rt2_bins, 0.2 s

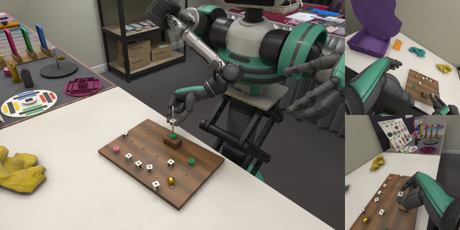R 489 28 108, 71 11 -69, 14 -99 0, 5, tips 15 32 124, 16 58 125, 7 45 63, -10 42 56, -22 42 51. L 425 315 301, 30 -76 -58, -80 -53 29, 96, tips 15 12 123, 21 -106 124, 4 -106 125, -13 -107 122, -28 -104 102. Camera 932 464 557, -58 -58 -57, -70 71 0

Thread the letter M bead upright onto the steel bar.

0 128 128 111 128 128 128 255 128 128 128 128 128 128 128 128 128 128 128 128 128 128 128 128 128 128 128 128 128 0 128 128 128 128 128 128 128 128 128 128 128 128 128 128 128
